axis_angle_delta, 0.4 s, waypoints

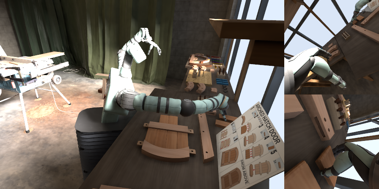R 782 -190 21, 38 -21 -90, 49 87 0, 53, tips 13 4 105, 17 70 105, 4 71 105. L 398 390 347, 0 0 -100, -96 29 0, 81, tips 13 10 103, 18 -89 104, 3 -90 105. Base. Camera 44 -1037 641, 16 89 -43, 99 -17 1

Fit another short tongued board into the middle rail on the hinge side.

right position: -2.5 0.6 5.8; rotation: -0.08 0.09 -0.99 0.8; gripper: 3.9; thumb: 0.2 3.1 -0.5; index: -0.1 -1.8 -0.3; middle: 0.0 -1.2 -0.2
left position: -0.1 0.1 0.0
base: 0.0 0.0 0.0
